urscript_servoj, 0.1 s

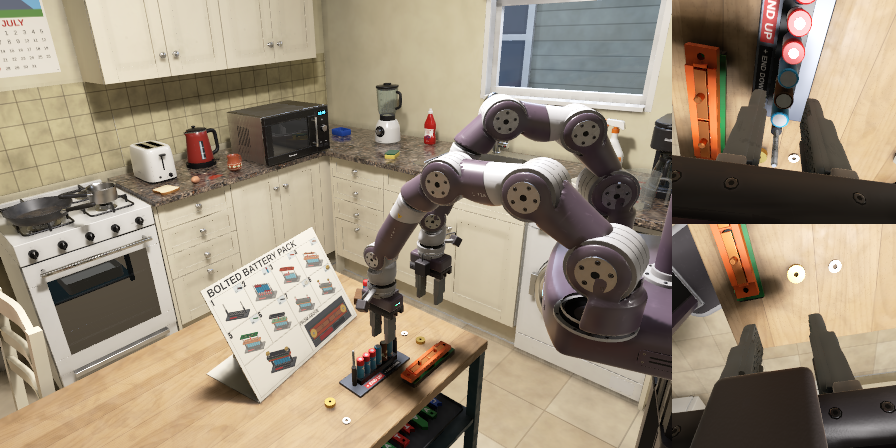R joints -21 31 37 88 0 25 -51, 422 -52 158, 0 0 -100, 95 -31 0, 43. L joints -15 51 30 68 0 31 -94, 501 75 100, -1 0 -100, 95 -32 -1, 32. Torso joints 885. Base. Camera 117 982 831, 44 -80 -40, -89 -46 -5
servoj([-0.3637, 0.5333, 0.6455, 1.5323, -0.0037, 0.4317, -0.8878]) # right
rq_move(139) # right
servoj([-0.2540, 0.8951, 0.5160, 1.1899, 0.0034, 0.5465, -1.6420]) # left
rq_move(169) # left
set_torso([0.885])
set_base([0.000, 0.000, 0.0000])

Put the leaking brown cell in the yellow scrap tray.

servoj([-0.3636, 0.5341, 0.6451, 1.5314, -0.0036, 0.4324, -0.8881]) # right
servoj([-0.2536, 0.9410, 0.5161, 1.1606, 0.0034, 0.5302, -1.6425]) # left
set_base([0.000, 0.000, -0.0001])
